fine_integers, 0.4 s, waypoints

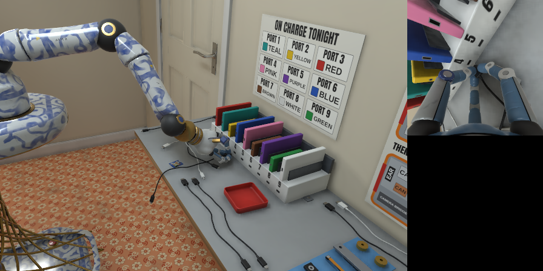R 707 -264 809, 80 1 -60, -60 -1 -80, 7, tips 0 -6 144, 14 6 146, -13 6 146. Base. Camera 208 -1033 1367, 41 78 -47, 89 -45 4
70707,-26433,80874,-16743,16562,-8310,737,0,-609,14421,1365,597,14621,-1283,576,14604,0,0,0

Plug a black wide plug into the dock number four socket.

71065,-26499,81042,-16734,16218,-8458,0,0,-316,14261,-520,107,13634,511,178,13707,-3,32,-1
